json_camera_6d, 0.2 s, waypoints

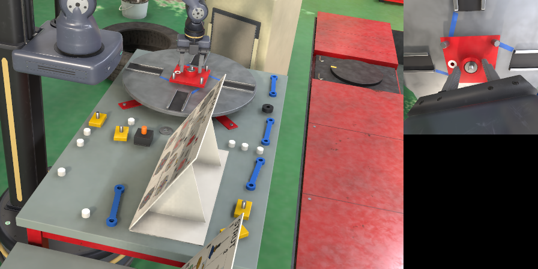R -39 -233 1990, -10 82 57, 99 4 11, 53. Base. Camera 1011, 9 -83 -56
{"arm": {"position": [-0.039, -0.233, 1.990], "rotation": [-0.064, -0.576, 0.815, 0.993, 0.043, 0.109], "gripper": 0.053}, "base": [0.000, 0.000, 0.000]}

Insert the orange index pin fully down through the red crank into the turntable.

{"arm": {"position": [-0.037, -0.243, 1.973], "rotation": [-0.064, -0.576, 0.815, 0.993, 0.044, 0.110], "gripper": 0.032}, "base": [0.000, 0.000, 0.000]}
